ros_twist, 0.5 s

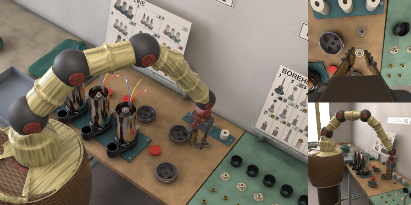R 594 -339 81, 1 0 -100, -2 -100 0, 30. Base. Camera -481 -851 1594, 56 39 -73, 60 -80 4

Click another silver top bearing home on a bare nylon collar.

twist: {linear: {x: -0.089, y: 0.110, z: 0.168}, angular: {x: -0.01, y: 0.00, z: 0.02}}
gripper: {position: 0.020}
cmd_vel: {linear: {x: 0.000, y: 0.000}, angular: {z: 0.000}}
